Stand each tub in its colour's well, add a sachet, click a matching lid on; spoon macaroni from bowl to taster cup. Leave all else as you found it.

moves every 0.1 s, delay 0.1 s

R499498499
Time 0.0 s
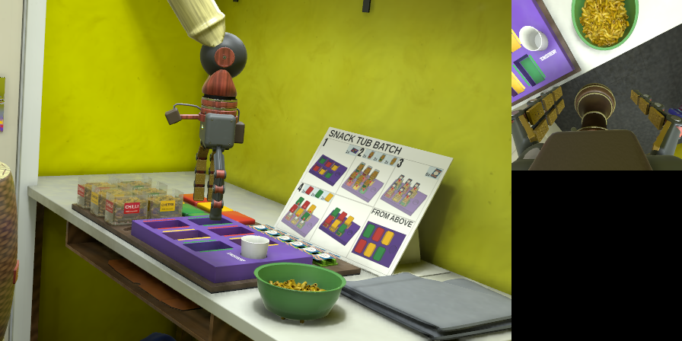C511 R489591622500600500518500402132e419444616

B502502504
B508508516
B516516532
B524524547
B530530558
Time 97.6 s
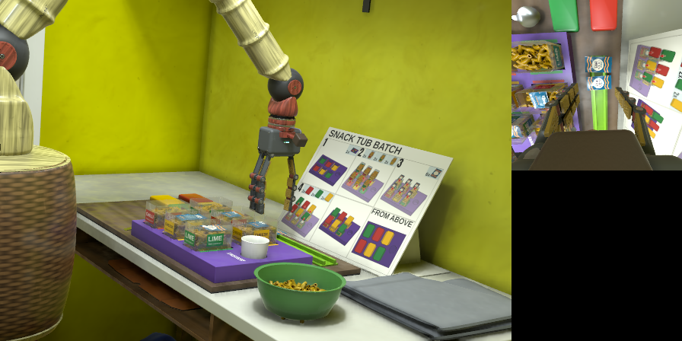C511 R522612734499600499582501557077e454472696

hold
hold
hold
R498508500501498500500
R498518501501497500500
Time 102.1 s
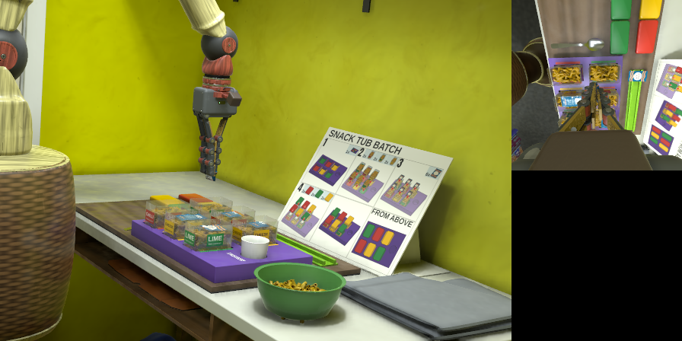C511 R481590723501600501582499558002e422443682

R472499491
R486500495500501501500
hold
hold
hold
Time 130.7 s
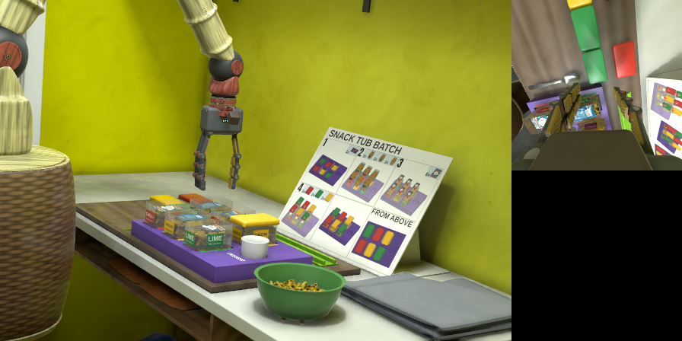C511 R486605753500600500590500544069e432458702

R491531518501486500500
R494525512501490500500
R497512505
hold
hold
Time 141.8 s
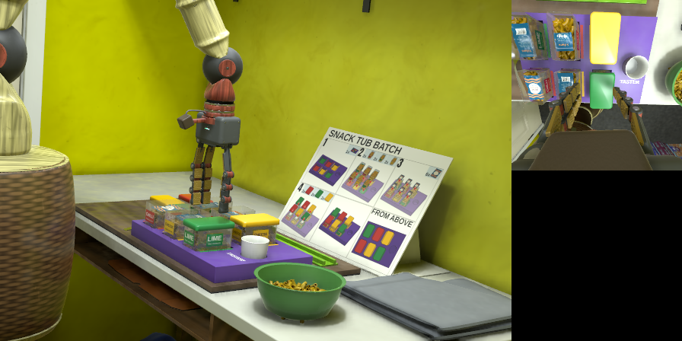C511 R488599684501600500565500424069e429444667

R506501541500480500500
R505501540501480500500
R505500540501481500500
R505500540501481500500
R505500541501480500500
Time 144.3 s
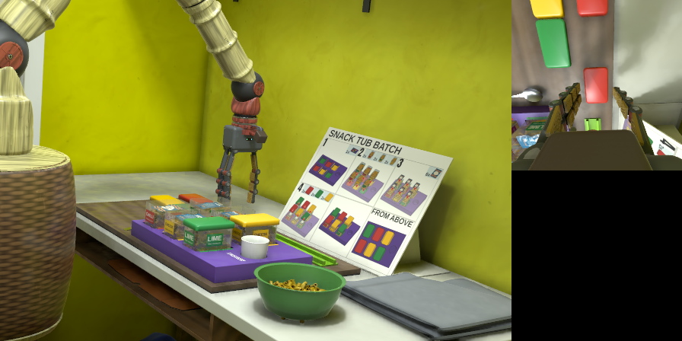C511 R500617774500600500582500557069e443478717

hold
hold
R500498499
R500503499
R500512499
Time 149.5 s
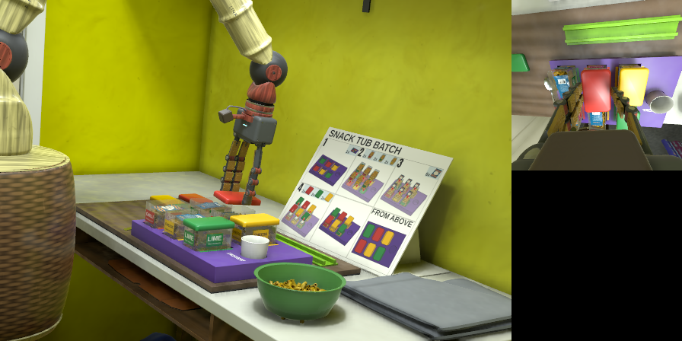C511 R501600712486599505556512418059e444455680

hold
R499504500501500500500
R498510502
R498512502
R498509501501500499500
R496504500
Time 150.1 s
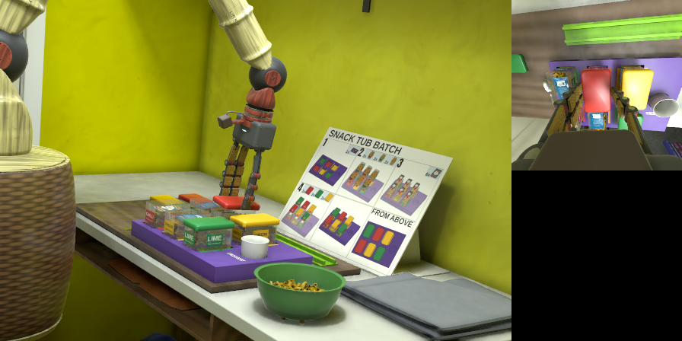C511 R501603713486599506556513418059e445457681

R494500499
R493498500500500500500
R493499500
R495500500499500498500
R496501500498500496500
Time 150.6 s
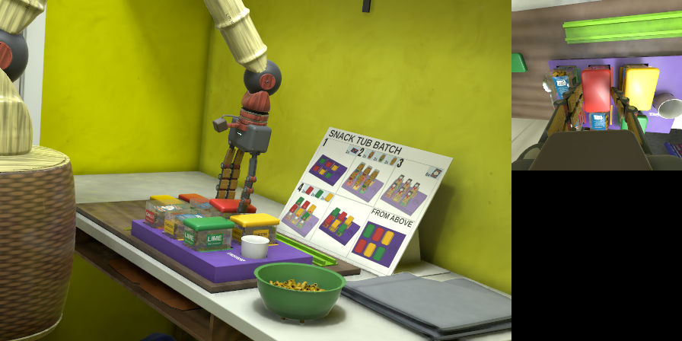C511 R499605713487599507556513418059e444457681

R496502500497500494500
R496502500497500494500
R496502500497500494500
R497503499497500495500
R499505499498499497500
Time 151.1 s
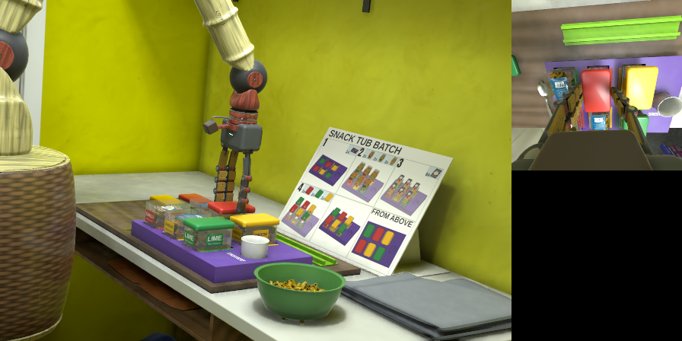C511 R498606714498600503556504418059e440455683

R501508499
R501511499
R500514499
R500514499
hold
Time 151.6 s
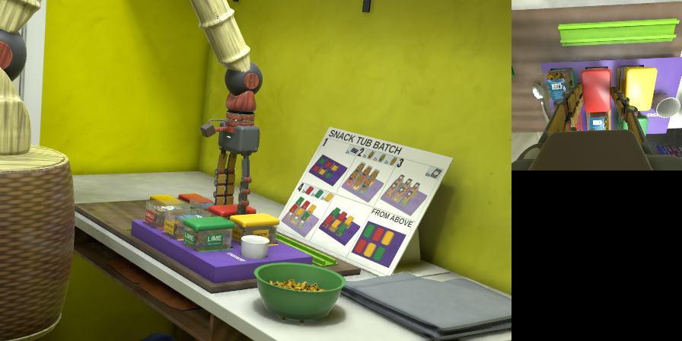C511 R498607713500600501557500418059e441456684

R499508499
R499502499
R499496499
R499491499
R499491499
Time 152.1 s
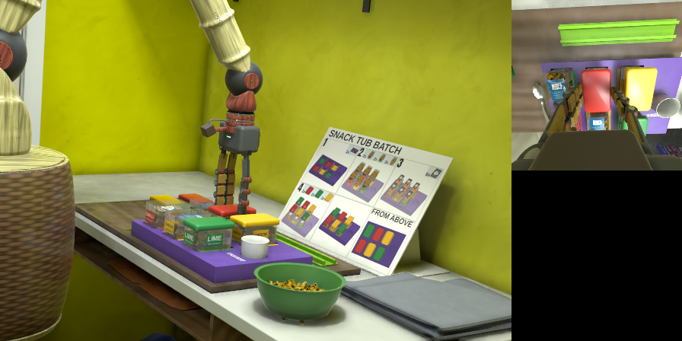C511 R498607713500600501557500418059e440456684

hold
hold
hold
hold
R500503499
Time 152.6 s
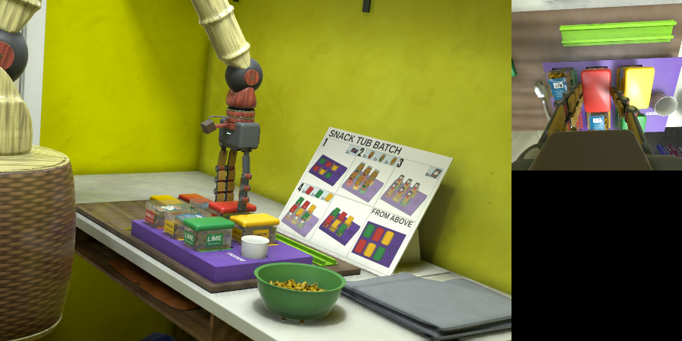C511 R498606713500600501557501418059e439454683

R499507499
R499506499
hold
hold
R500500499500500500510
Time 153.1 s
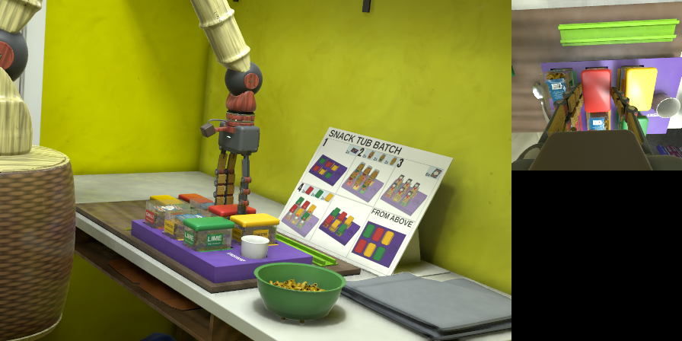C511 R498607713500600501557501418059e440455684

hold
hold
hold
R499499499
hold
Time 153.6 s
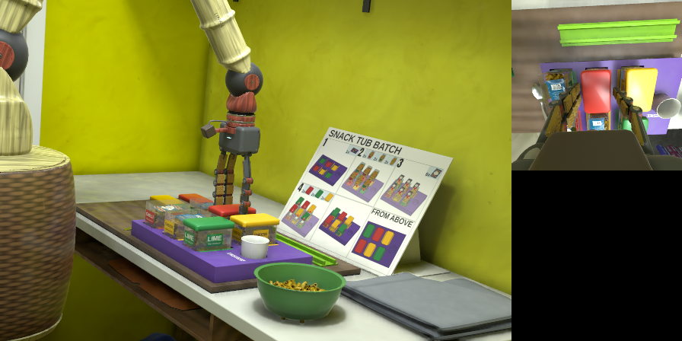C511 R498608713500600501557501418069e440456684

R498492500
R498481501
R496475508500496500500
R491478518500490500500
R485487528500486500500
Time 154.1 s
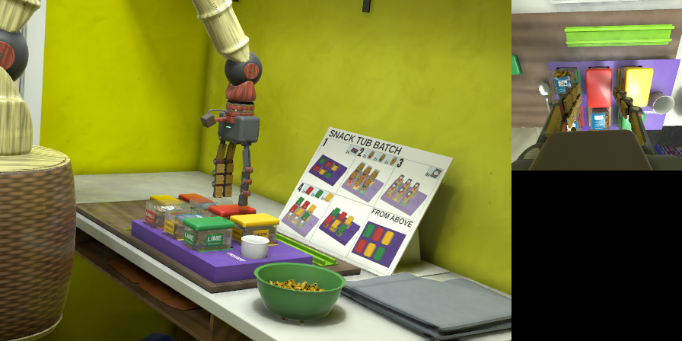C511 R497601716500600501560500420069e437452683

R482495534500483500500
R481500537500482500500
R481503537500481500500
R481502537500481500500
R481502536501481500500
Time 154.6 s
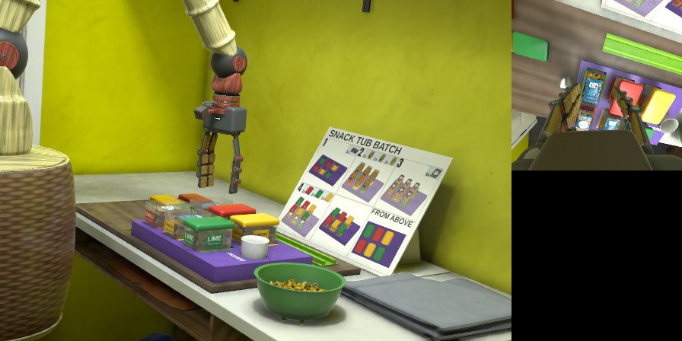C511 R488600734501600500582499442069e432452691

R481502536501481500500
R481502536501481501500
R481503536501481501500
R481504536501481500500
R481506536501482500500
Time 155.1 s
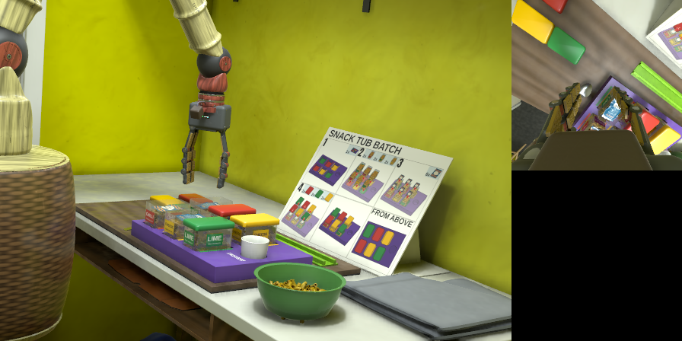C511 R479603753500600500596500473069e428455701

R481508536500482500500
R481509536500481500500
R481510536501481500500
R481510536501481500500
R482510536501481500500
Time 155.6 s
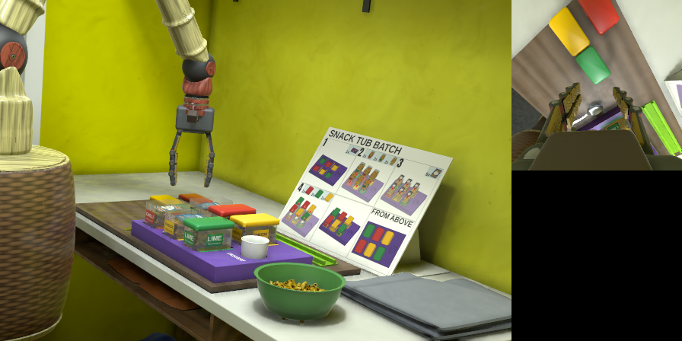C511 R469608772500600500600500506069e425461713

R481509536501481500500
R481509536501481500500
R481510536501482500500
R482510536501482500500
R483509533501483500500
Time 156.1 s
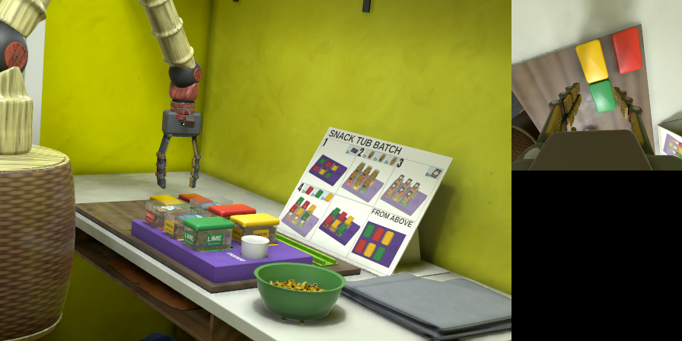C511 R460614791500600500592500538069e421470725

R486506527501486500500
R490504516501490500500
R495500507
R499498500
hold
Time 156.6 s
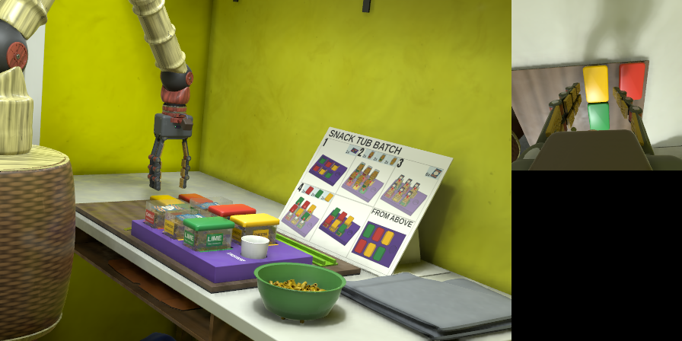C511 R454617802501600500584500554069e418476732

hold
hold
R498509500500499501500
R497518501500497501500
R498523501
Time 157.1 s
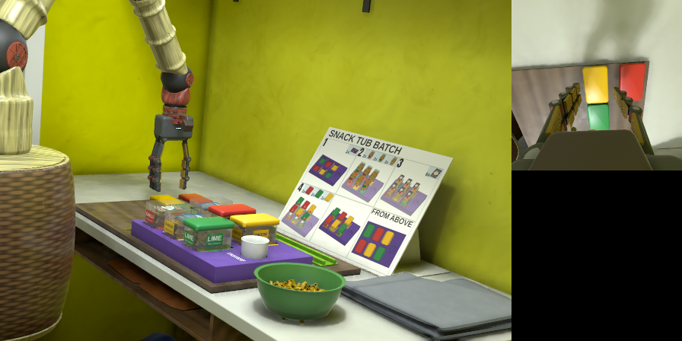C511 R454619802500600500583500555069e419476733

R499519501501498500477
R499512499
hold
R500498499
R500498498
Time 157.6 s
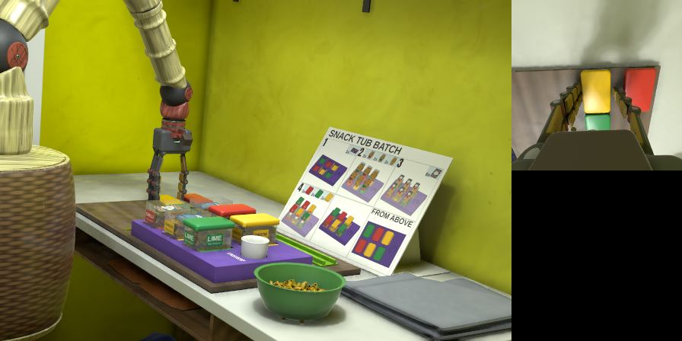C511 R454627803499600501582500557064e420482735

hold
hold
hold
hold
R500486498
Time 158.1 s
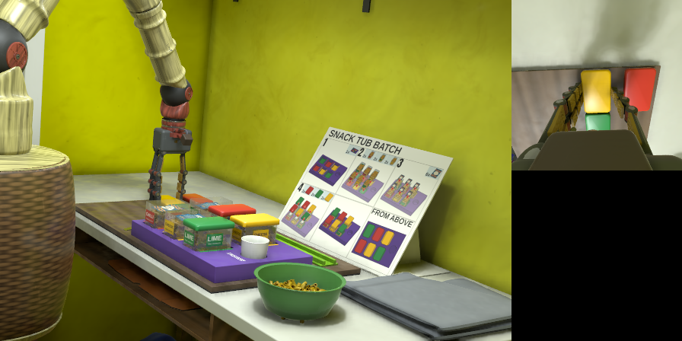C511 R454627802499600501582500557059e420482735

R500474496500501500500
R502464487500506500500
R504466473499511501500
R508473462499515502500
R510481455498517503500
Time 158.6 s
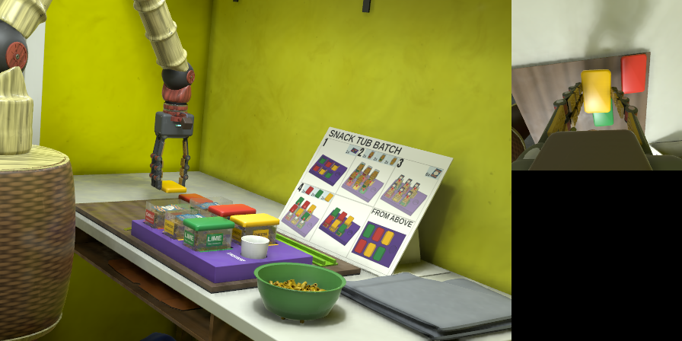C511 R455614796499600501587500548059e419473729

R510487453498519503500
R510487453498520502500
R509487452498520502500
R510486452499520502500
R510487452499520502500
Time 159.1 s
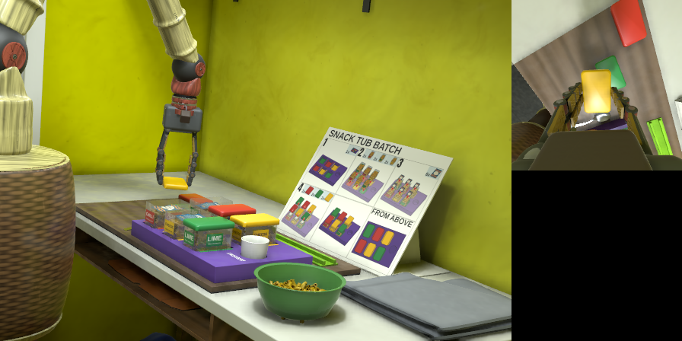C511 R460607772495600500599505516059e422461715

R510488452498519502500
R510488453498519502500
R510489453498520502500
R510491452498520502500
R509494452498520502500
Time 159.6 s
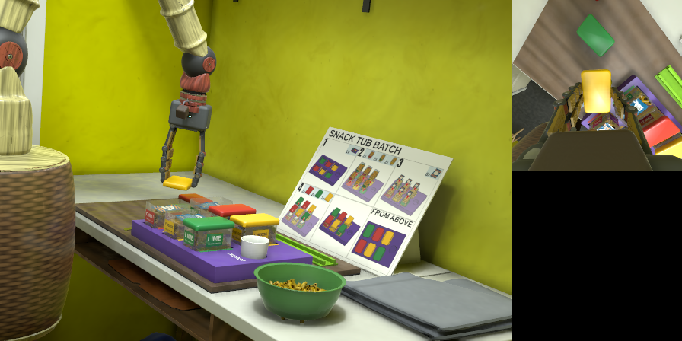C511 R466602749492600501598509481059e424453701

R510496452498519502500
R510497453499519502500
R510497453499519502500
R509497452498520502500
R510497452498520502500
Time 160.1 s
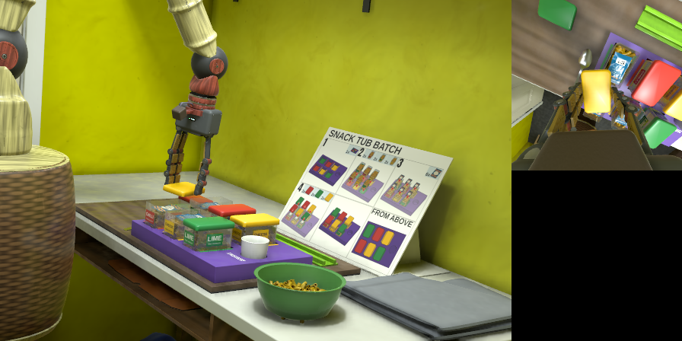C511 R471601725488599503585512449059e427448688

R510497453498519502500
R510497453498519502500
R509498454498519502500
R508498461498516501500
R506498470499512501500
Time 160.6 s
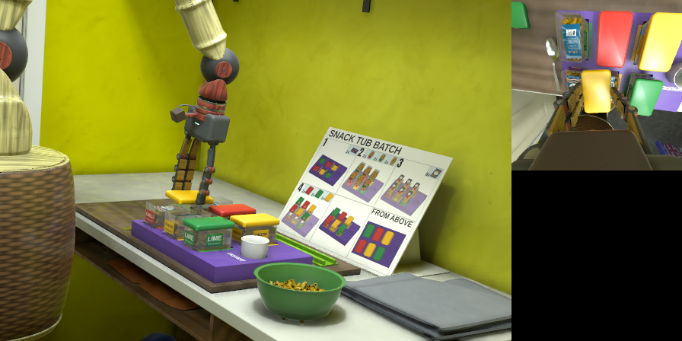C511 R476600701486599506563514423059e429446675

R503498483499507500500
hold
hold
hold
hold
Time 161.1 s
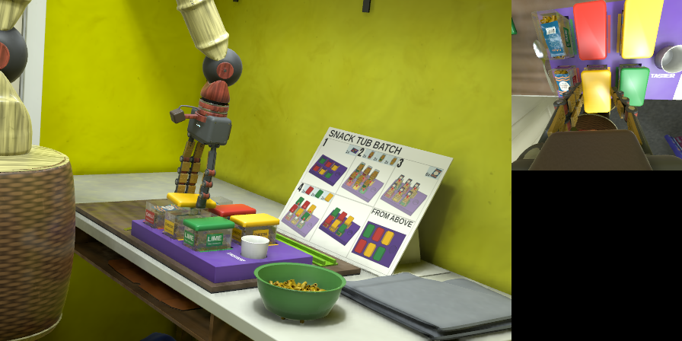C511 R477600695486599506556513418059e430445671

R500498499
R500501500
R500507501
R500511501
R500511501
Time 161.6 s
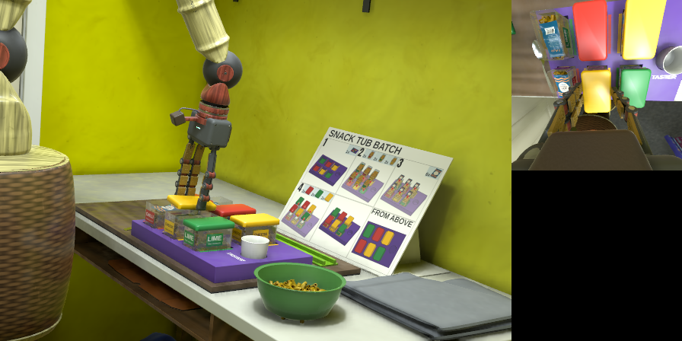C511 R477602696486599506556513418059e431446671

R498507500
R495503500
R494499500
R493498500
R494499500499500499500
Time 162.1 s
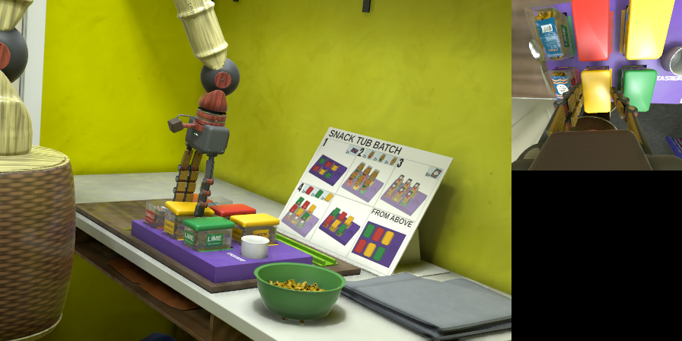C511 R476605696486599506556513418059e433448673

R496500500498500497500
R496501500497500495500
R496502500497500493500
R496502500497500493500
R497502500498500494500
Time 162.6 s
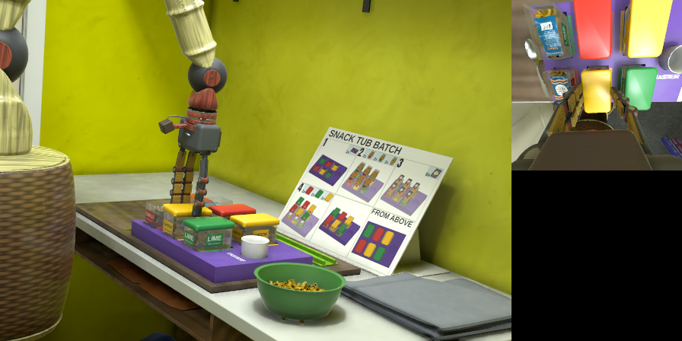C511 R475606697495600502557505418059e429447674

R498503499498500496500
R500506499
R501509499
R501512499
R500513498
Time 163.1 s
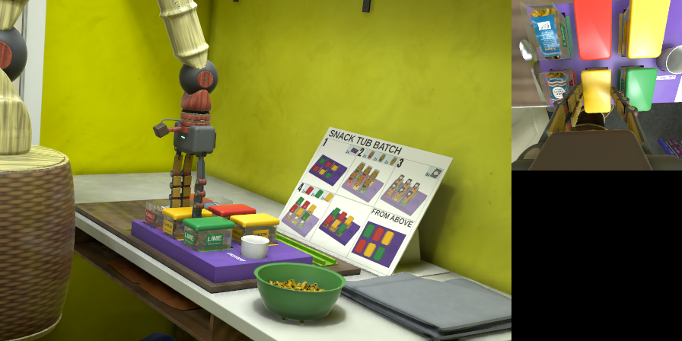C511 R474608697500600500557500418059e428447675

R500514499
R500510499
R500504498
R500498498
R500492498
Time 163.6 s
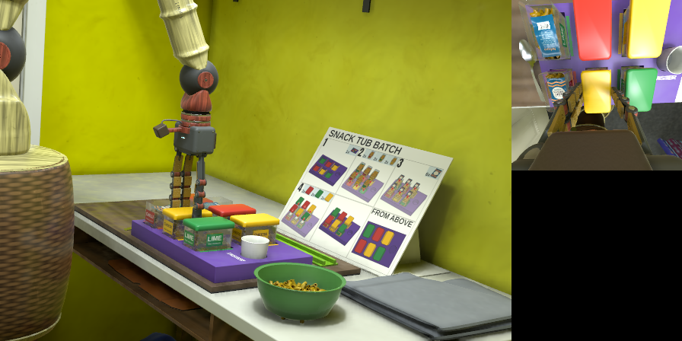C511 R475608697500600500557500418059e429448676

R500489498
hold
hold
hold
hold
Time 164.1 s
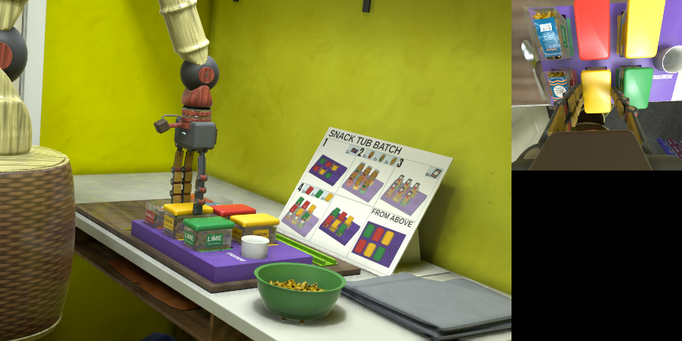C511 R475605697500600500557500418059e427446675

hold
R499503500
R499508499
R499507499
hold
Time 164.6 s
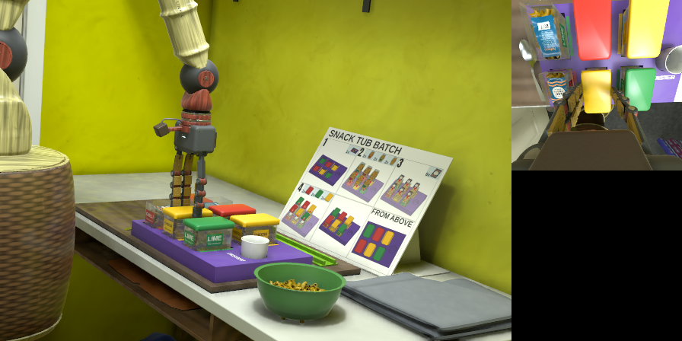C511 R475608697500600500557500418059e428447675

hold
R500499499500500500510
hold
hold
hold
hold
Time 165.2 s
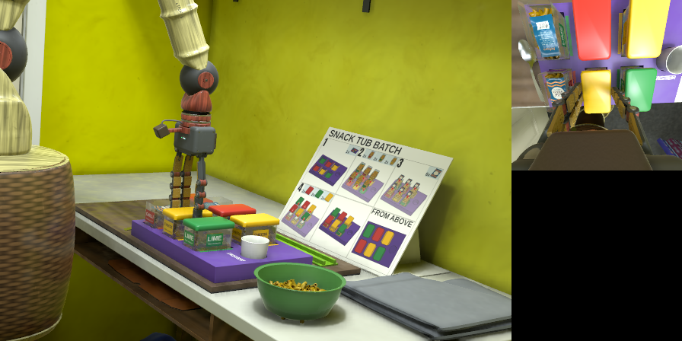C511 R475608697500600500557500418066e428447675

hold
R499497500
R499487501500499500500
R499477504500497500500
R499475513500492500500
R497482523500487500500
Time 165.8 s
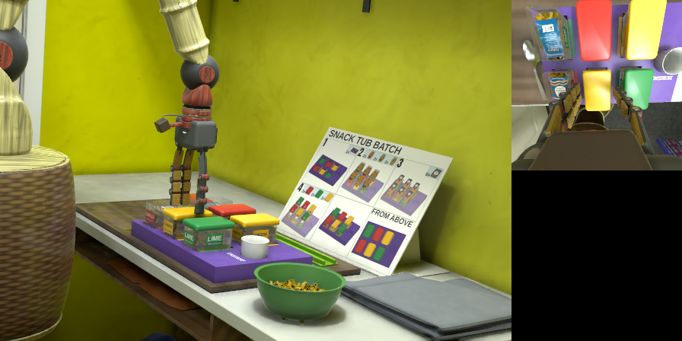C511 R475604698500600500558500419069e425445674

R497491531500484500500
R497499534500482500500
R497502535501481500500
R497501534501481500500
R497501534501481500500
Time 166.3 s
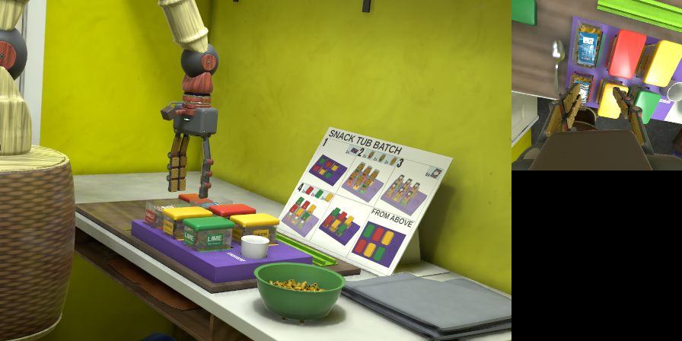C511 R474600713500600500578499438069e423444681

R496501534501481500500
R496501534501481500500
R497501534501481500500
R497502534500481500500
R497502534500481500500
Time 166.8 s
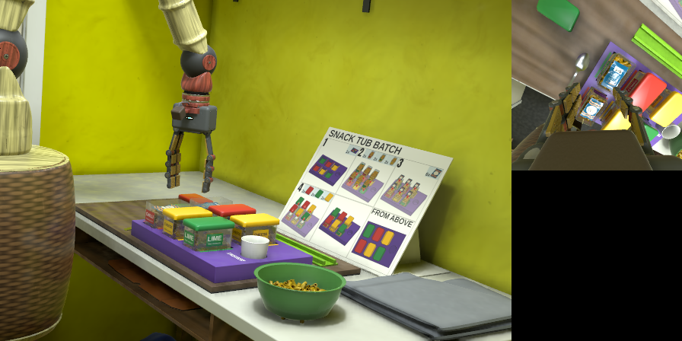C511 R472601731500600500595499468069e423448691

R497502534501481500500
R497503534501481501500
R497506534501481500500
R497509534501481500500
R497512534501481500500
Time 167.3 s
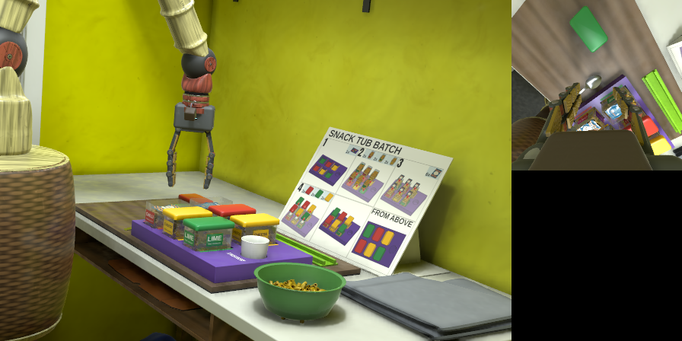C511 R471604749500600499600500501069e424453701

R497512534501481500500
R497513534501481500500
R497513534501481500500
R497513534501482500500
R496513534501482500500
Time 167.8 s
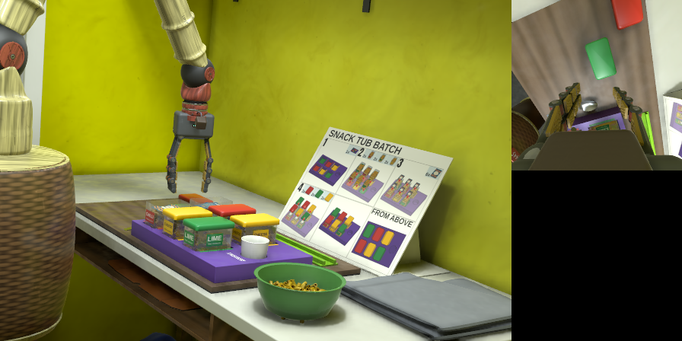C511 R469611767500600499594500534069e426462713

R497511529501484500500
R497509523501487500500
R499504512501492499500
R499500503
hold
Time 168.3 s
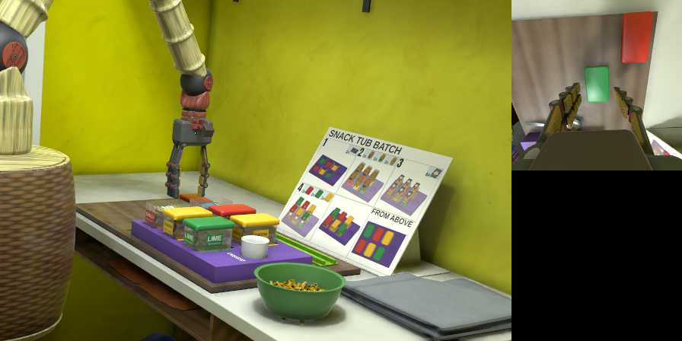C511 R468617781500600499582501557069e426471722

hold
R500508500501501501500
R500518501
R500523500501500501500
R500519500501500500477
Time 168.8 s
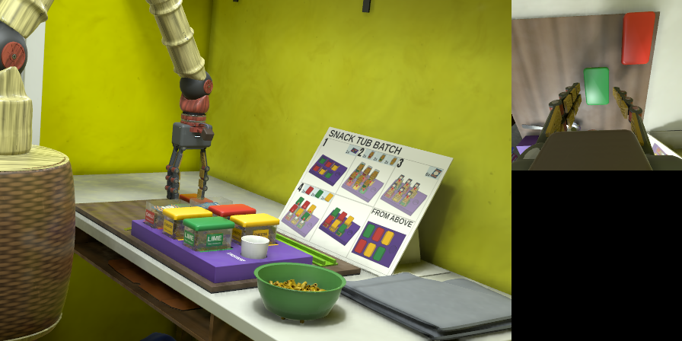C511 R468621782499600500582500557069e427473723

R499510498
R499503498
hold
hold
hold
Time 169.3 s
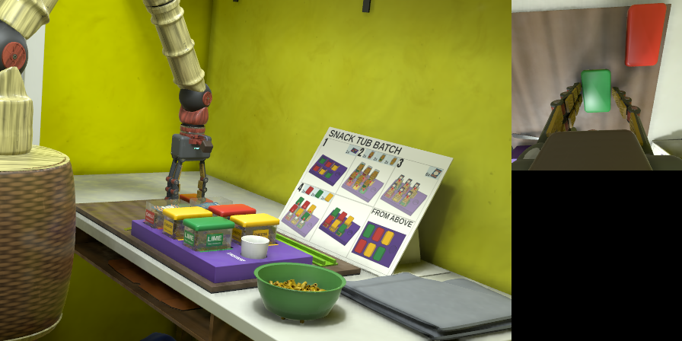C511 R468626782499600501582500557062e429477725

hold
hold
hold
R500487499
R501475497500501500500
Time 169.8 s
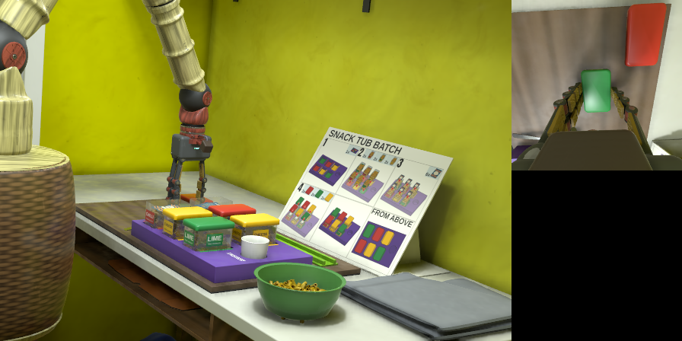C511 R468626782499600501582500557059e429477725

R503465492500506501500
R504465484499512502500
R507471480499516502500
R508480478499518502500
R508487477499519502500
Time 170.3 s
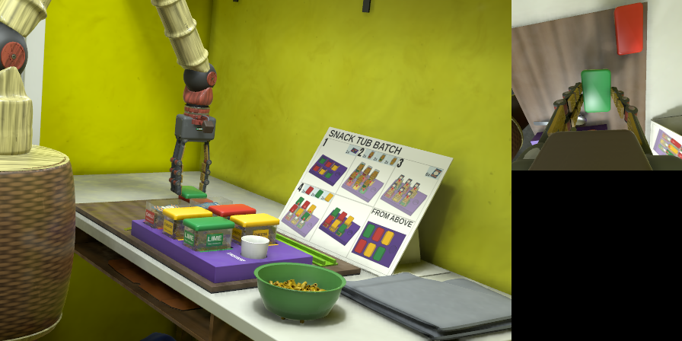C511 R470612777498600501590501545059e427467718

R508487477499519502500
R508486477499519502500
R508486477499519502500
R508487478499519502500
R508488477498518502500
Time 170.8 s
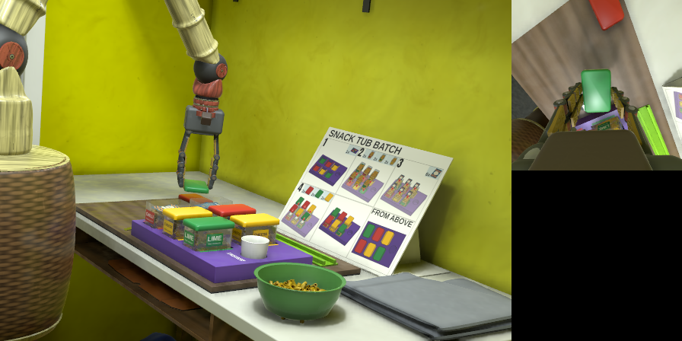C511 R474606766495600501599505512059e429461710

R508490477498518502500
R509491478499519502500
R508493478499519502500
R508494477499519502500
R508495477499518502500
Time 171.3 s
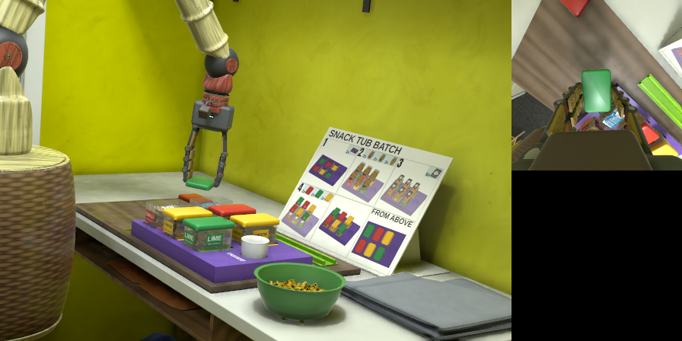C511 R479602755491600501597509479059e431457703

R508496477499518502500
R508497477498518502500
R508497477499519502500
R508497478499519502500
R508497478499519502500
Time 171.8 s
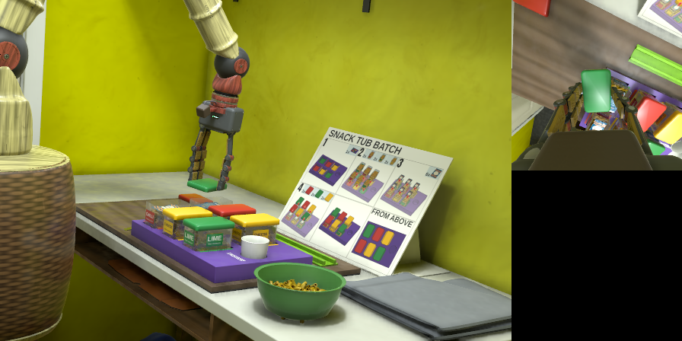C511 R483601744488599502585511448059e434455697

R508497478499519502500
R508497478499518502500
R507497478499517502500
R507497481499515501500
R504498488499510500500
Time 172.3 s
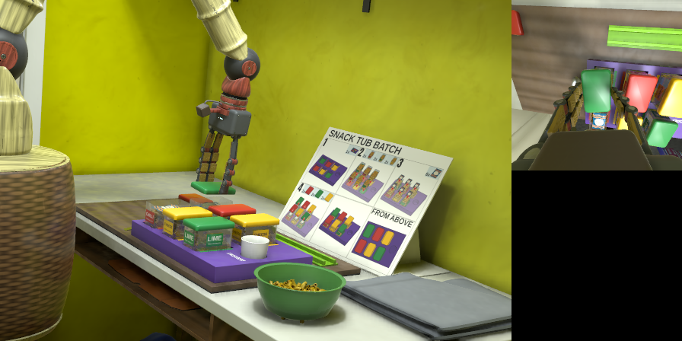C511 R487600733486599505563513424059e437454691

hold
hold
hold
hold
R500504500501500501500
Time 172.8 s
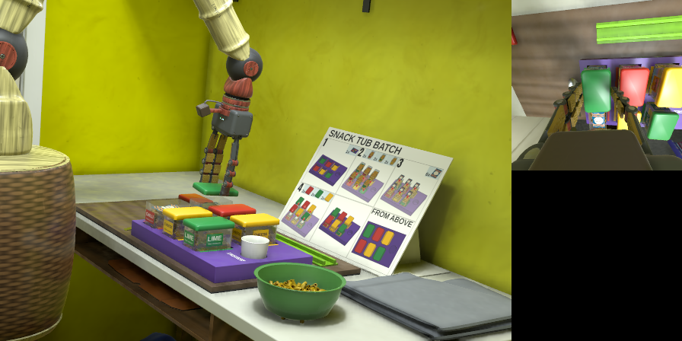C511 R488600731486599505556512418059e437454689

R500509501
R500511500
R500509500
R497504499
R494500499
